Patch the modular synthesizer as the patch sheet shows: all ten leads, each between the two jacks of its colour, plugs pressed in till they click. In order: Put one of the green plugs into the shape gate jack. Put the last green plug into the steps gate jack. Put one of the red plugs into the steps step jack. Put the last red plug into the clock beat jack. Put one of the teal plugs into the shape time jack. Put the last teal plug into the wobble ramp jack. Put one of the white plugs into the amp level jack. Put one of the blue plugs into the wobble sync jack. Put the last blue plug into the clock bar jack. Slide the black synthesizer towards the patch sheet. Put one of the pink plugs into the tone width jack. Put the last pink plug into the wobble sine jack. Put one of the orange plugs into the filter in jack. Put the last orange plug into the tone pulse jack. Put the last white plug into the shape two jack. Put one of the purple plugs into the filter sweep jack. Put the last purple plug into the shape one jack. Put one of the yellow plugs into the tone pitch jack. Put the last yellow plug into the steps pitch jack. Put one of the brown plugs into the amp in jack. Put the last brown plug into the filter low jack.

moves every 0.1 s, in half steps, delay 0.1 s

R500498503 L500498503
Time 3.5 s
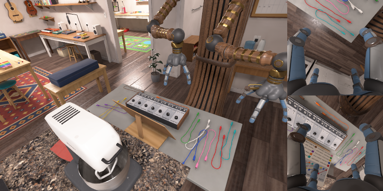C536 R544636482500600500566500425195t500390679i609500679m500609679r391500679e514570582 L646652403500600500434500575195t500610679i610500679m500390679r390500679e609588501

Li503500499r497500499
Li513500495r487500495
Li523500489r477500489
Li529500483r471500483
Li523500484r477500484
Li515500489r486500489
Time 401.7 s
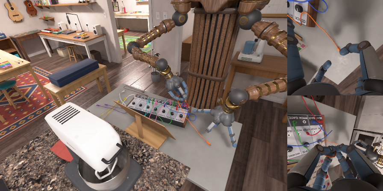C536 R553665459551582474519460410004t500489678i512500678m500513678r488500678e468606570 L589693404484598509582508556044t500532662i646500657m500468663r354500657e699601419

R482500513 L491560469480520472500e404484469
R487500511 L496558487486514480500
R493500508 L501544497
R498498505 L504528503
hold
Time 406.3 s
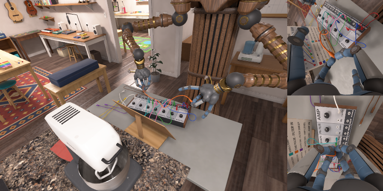C536 R486673504505600497589497546004t500489678i512500678m500513678r488500678e458575603 L561656438436570533552507585003t500512663i615500677m500489663r385500677e708620434

R499584507504478509500 L476450541521492516500
R502562504e503528479 L483466529514494511500
R503536501e502516486 L491478518508498507500
R501516502 L498488510504500504500
R503504501498500501500
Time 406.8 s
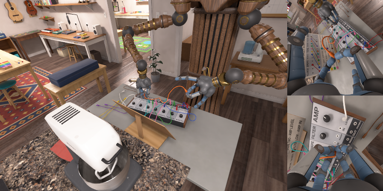C536 R485690506500600500582500558004t500489678i512500678m500513678r488500678e459582599 L556646446428558538546500589003t500512663i615500677m500489663r385500677e708626437

hold
hold
hold
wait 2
R503498501 L504500500
hold
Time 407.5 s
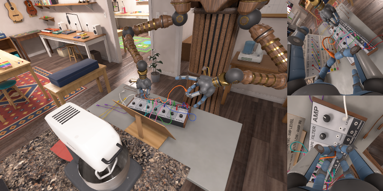C536 R485690506500600500581500558004t500489678i512500678m500513678r488500678e459582600 L556646446428558538546500589003t500511663i615500677m500489663r385500677e708626438

hold
R503498501
hold
R501504502
R498516501502500499500
R498522501
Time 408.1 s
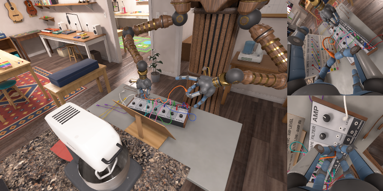C536 R485692506500600500582500558004t500489678i512500678m500513678r488500678e459583599 L556646446428558538546500589003t500511663i615500677m500489663r385500677e708626438

R500520500501500497500 L500498500
R500512500
R503508501
R505506502
R505504502
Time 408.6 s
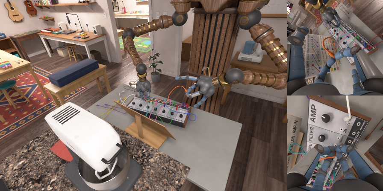C536 R485696505502600501582498558004t500489678i512500678m500513678r488500678e460585598 L556646446428558538546500589003t500512663i615500677m500489663r385500677e708626438

R505504502
R503506501
R501506502
R501508502
hold
